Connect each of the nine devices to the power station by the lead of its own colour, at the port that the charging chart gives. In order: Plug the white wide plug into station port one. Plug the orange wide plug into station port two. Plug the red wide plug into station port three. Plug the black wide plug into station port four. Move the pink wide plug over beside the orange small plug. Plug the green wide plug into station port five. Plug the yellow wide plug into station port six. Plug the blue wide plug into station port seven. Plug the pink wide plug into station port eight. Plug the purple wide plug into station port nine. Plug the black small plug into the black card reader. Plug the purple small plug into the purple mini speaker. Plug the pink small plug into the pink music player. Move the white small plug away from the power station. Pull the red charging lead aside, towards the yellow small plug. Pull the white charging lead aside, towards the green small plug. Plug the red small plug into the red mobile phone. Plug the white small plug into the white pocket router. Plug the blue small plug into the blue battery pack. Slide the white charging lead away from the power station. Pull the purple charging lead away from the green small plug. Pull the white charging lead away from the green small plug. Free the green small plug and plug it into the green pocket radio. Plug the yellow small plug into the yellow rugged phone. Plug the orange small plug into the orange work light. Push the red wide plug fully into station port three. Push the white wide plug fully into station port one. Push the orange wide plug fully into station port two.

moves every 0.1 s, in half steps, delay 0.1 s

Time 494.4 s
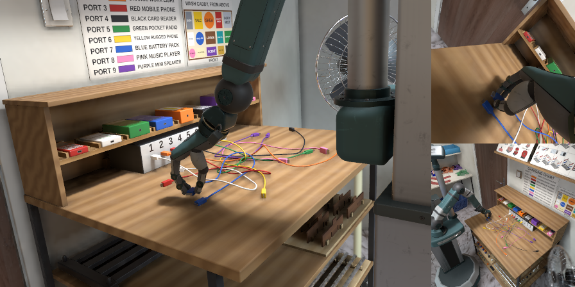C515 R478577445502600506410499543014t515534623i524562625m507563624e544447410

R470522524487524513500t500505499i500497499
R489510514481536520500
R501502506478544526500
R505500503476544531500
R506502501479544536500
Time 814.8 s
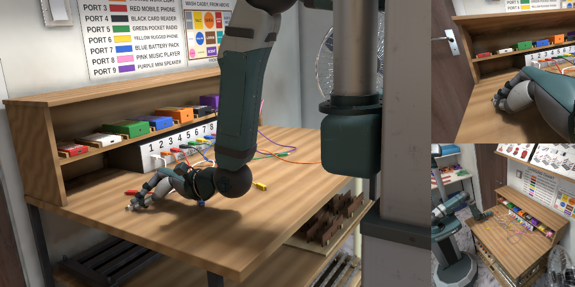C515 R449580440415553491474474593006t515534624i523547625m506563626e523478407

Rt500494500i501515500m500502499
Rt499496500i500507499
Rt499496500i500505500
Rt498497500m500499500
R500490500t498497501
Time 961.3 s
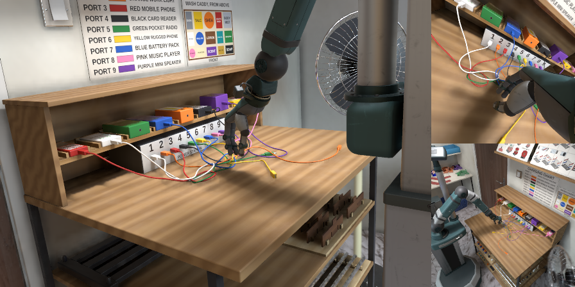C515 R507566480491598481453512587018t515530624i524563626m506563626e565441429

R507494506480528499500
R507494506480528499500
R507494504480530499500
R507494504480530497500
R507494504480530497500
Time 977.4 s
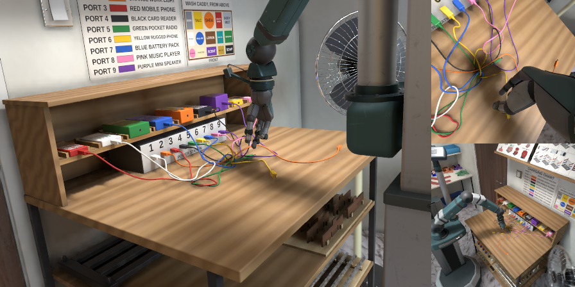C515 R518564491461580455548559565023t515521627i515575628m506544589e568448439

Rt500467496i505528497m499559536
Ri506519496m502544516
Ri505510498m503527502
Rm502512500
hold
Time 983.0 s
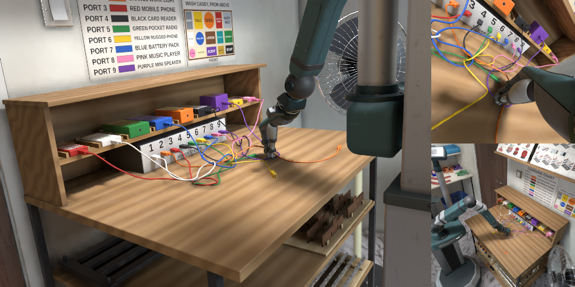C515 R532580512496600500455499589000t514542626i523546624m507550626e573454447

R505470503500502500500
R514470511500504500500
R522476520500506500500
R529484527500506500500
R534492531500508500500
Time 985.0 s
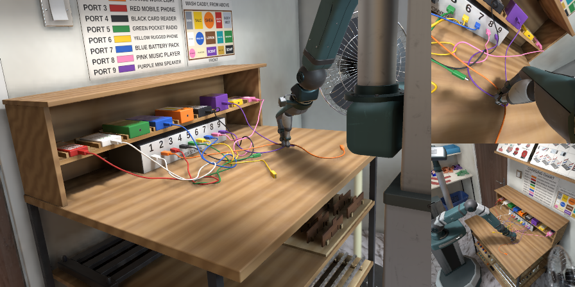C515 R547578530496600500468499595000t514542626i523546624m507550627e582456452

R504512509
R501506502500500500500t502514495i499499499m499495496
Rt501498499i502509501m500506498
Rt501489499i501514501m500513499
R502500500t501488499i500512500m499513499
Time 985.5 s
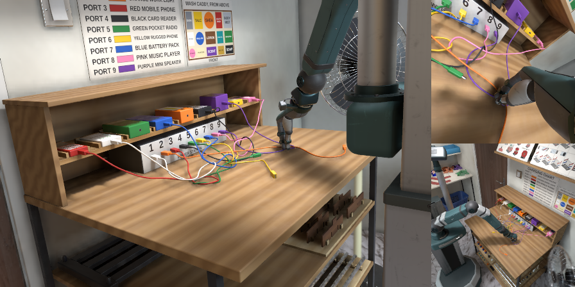C515 R547580532496600500468499595000t515541625i524553625m507555625e582459454

Rt500488499i500513500m499511500
Rt500495499i500506500m499507500
Rt500498500
hold
hold
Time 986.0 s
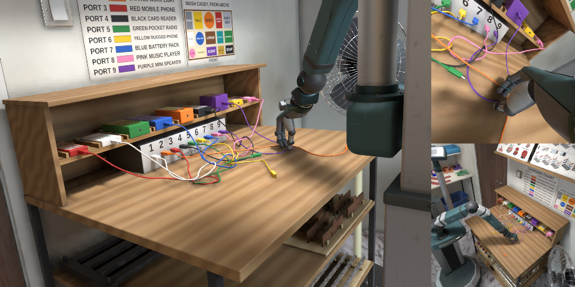C515 R547580532496600500468499595020t515530624i524564625m506567625e582459454

Rm500499500
R500494500m500498500
R500482500
R497468495m500498500
R490452483500498500500
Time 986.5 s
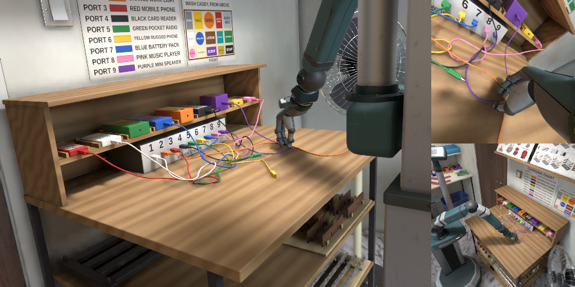C515 R547577532496600500468499595020t515530624i524564625m506565625e582457453

R479444466500494500500m500498500
R464448444500488498500
R448462430500482498500
R434480423501476496500
R426496421503472495500
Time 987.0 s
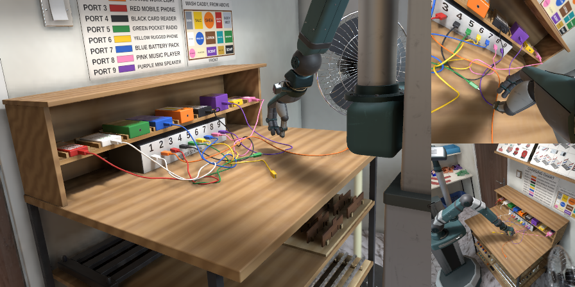C515 R537566517498600501457498590019t515530624i524564625m506563625e579445443

R424502421503470495500
R423504418503470495500
R423502418505468495500
R425504419505468495500
R424506421503470495500
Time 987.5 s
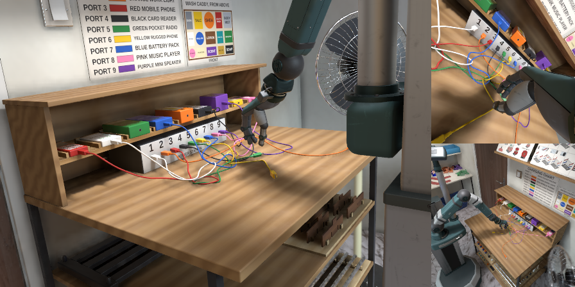C515 R518567497503600506433497575019t515530624i524564625m506563625e569443435

R425512427503474497500
R428518440502478499500
R437522454500482498500
R450520466500488500500
R466516478
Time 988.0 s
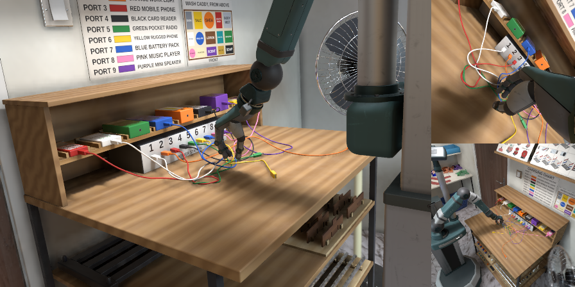C515 R503571484504600508421498561019t515530624i524564625m506563625e562445431

R482506488500498502500
hold
hold
R500500500
R498502501500498498500t500502499
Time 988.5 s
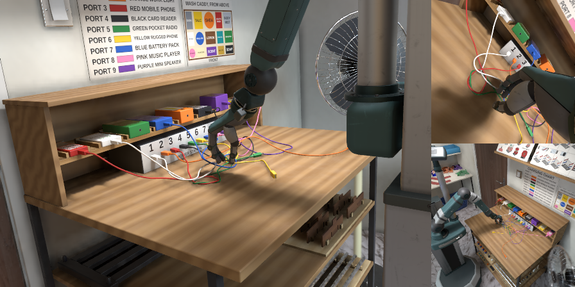C515 R499572482503600508420498560019t515530624i524564625m506563625e559447430

R495504503503494497500t500507498i499498499m500498499
R488506506506488493500t500502500i499500500m501500500
R484510508508484492500t500506499i499498500m500498499
R483514510508484492500t501509497i500496499m500496498
R488518507505488495500t501513496i500493498m500494498
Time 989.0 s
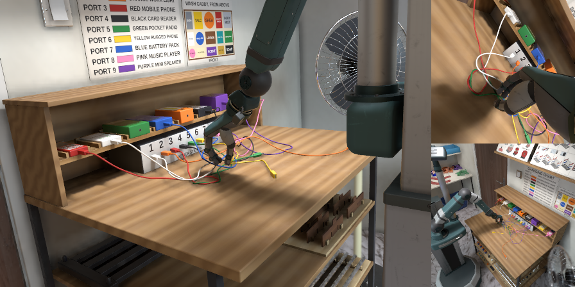C515 R496574484508599513414500551009t516537623i523562625m506561624e557450431

R493520504t500496501i501502500m500502501
R497516503502498500500t500497501i500501501m500501501
R500512500t499491503i500505502m500503502
Rt500501500i500499500m500499500
Rt499495502i500500501m500501501
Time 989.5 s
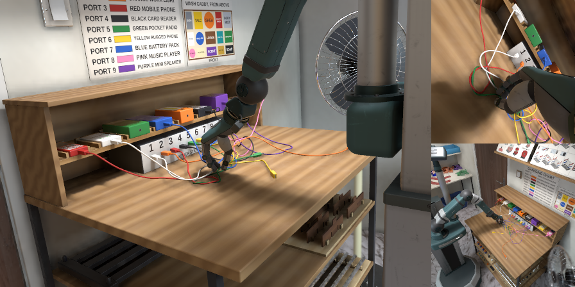C515 R496578485508598515413500549009t516537623i523561625m506560625e555453432

hold
hold
Rt500504500i500494500m500496500
Rt500506500
Ri500493499m500495500
Rt500505500i500493499m500495500
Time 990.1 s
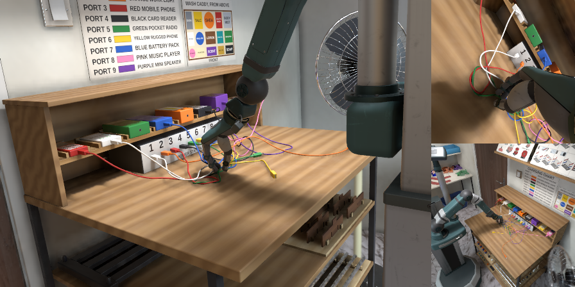C515 R496578485508598515413500549005t515537625i524557626m506558625e555453432

Rt500505500i500494500m500495500
Rt500505500i500495500m500495500
R500500500t500506500i500494499m500495500
Rm500495500
Rt500506499m500494500
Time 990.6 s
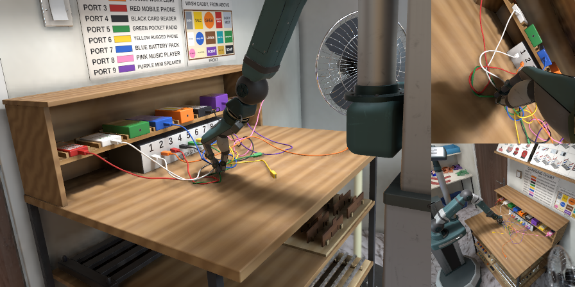C515 R495578485508598515413500549000t515542625i525550626m506552626e555453432

Rt501507497i498496498m500497498
Rt501516495i497493497m499492496
Rt502524491i496490496m498489494
Rt503526490i497491496m498489494
Ri497491496
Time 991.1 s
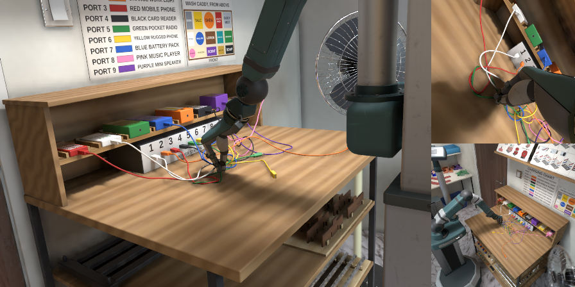C515 R495578485508598515413500549000t514542625i523546624m505549626e555453432

Rt504522491
hold
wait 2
Rm502494497
hold
hold
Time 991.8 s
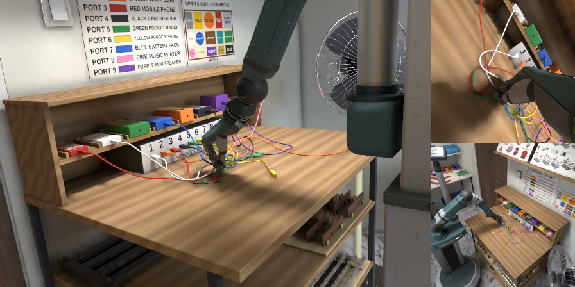C515 R495578485508598515413500549000t515550623i525547625m504545624e555453432

Rm501493496
Rt502517493
hold
hold
hold
hold
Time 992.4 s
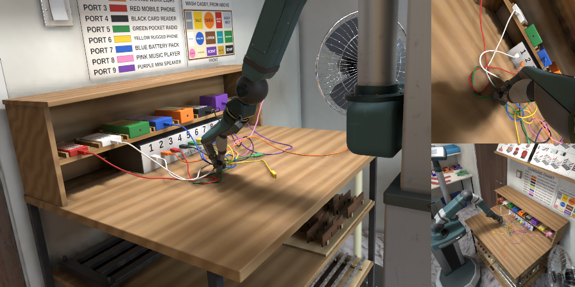C515 R495578485508598515413500549000t515551623i525547625m503544624e555453432

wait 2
Rm502495497
hold
R497498493
R492498482500496500500
R488498473500494500500
R487498468500494500500
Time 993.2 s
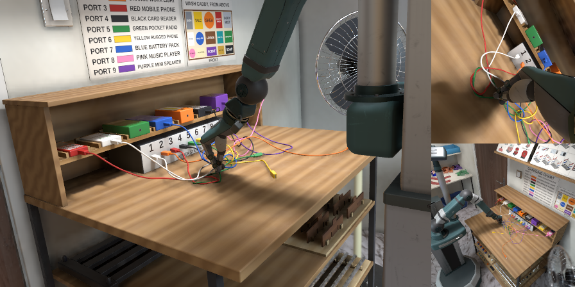C515 R495578483508598515412500548000t516551623i526548625m506545624e555453431

R490498473500494500500
R493498486m499494496
hold
Rt499492501i498502500m501506501
R500500498i499503501m503507502
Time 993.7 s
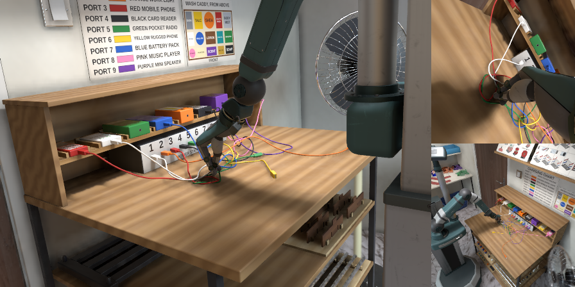C515 R493577478508598516411500545000t515552623i525548625m503543623e554452429

Rt499491501
Rt498493501i501500500m501503502
Rt498494501
Rt497494501
Rt497495500m500504502
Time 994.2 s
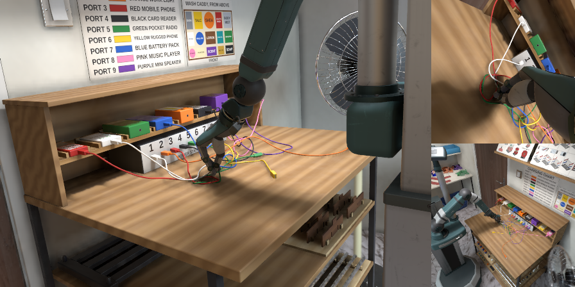C515 R493577478508598516411500545000t516550621i526550625m505545623e554452429

hold
Rt496495500i501501500m499504502
Rt496492501i501503501m499507503
Rt496486502i502509503m499513504
Rt496481503i502513503m499516504
Rt496482502i502509501m500516503
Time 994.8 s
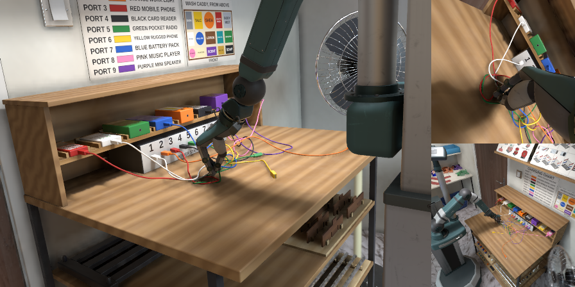C515 R493577478508598516411500545000t515544621i527555627m504551625e554452429

Rt499490501i499507500
Rt500497500i498503499m501503500
Rt501500501i498501499
R502500500t501501501i498499499
R503500505502500500500t501501501m501499499
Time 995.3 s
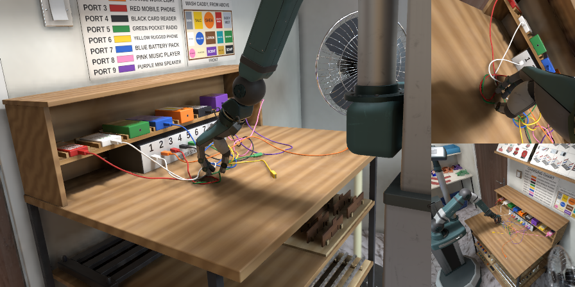C515 R493577478508598516411500545017t513531623i526563627m505563626e554452429

R506500510503500503500t501501501
R509502512505500503500t501501501
R513504515507500504500
R509510512505500503500t502501500i499499499m501500500
R504514509503500503500
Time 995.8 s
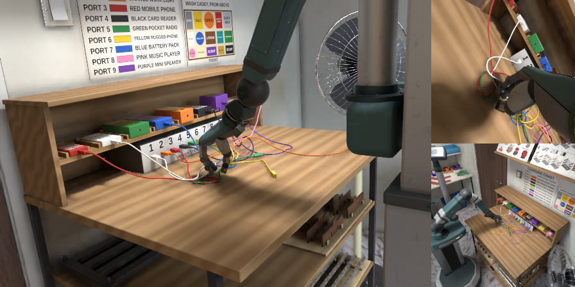C515 R494578481506598519411497545015t514532624i525562626m506562625e554452430

R501512504
R501508502
R502506500
R500502500500500500500
R500502500
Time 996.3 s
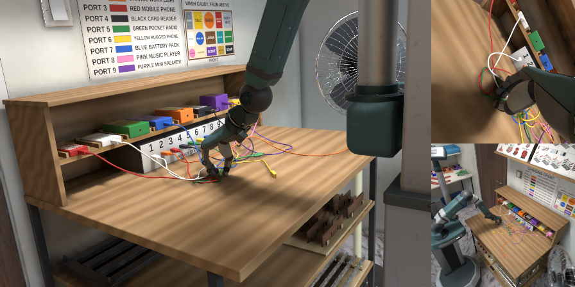C515 R495580482505598521411495545013t515532624i524560625m507561625e554454431

Ri500501500
Rt500503500i500496500m500495500
hold
Rt500504500m500495500
Rt500503500i500495500m500495500
Rt500503500i500495500m500495500
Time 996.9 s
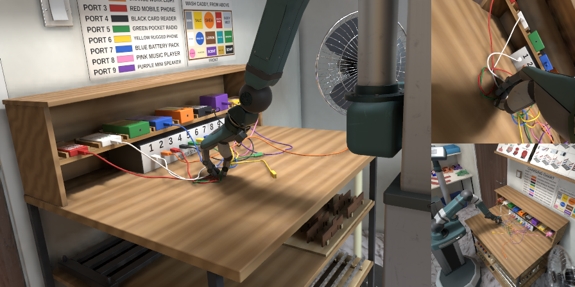C515 R494580482505598521411494545006t515536624i524557625m507556626e554454431

Rt500503500i500495500m500494500
Rt500504500i499494499m500494499
Rt500504500i499494499m500493499
Rt499505500i500494499
Rt499506500i500495499
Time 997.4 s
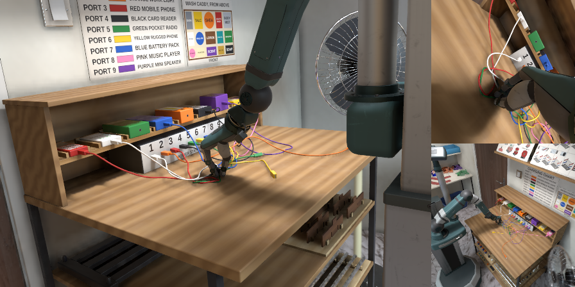C515 R494580482505598521411494545000t516538625i524551626m507550626e554454431

Rt499504499i499498499
Rt500509497i498496498m498494497
Rt500515495i497493498m498491496
R502502500t501517494i498492497m498491495
hold
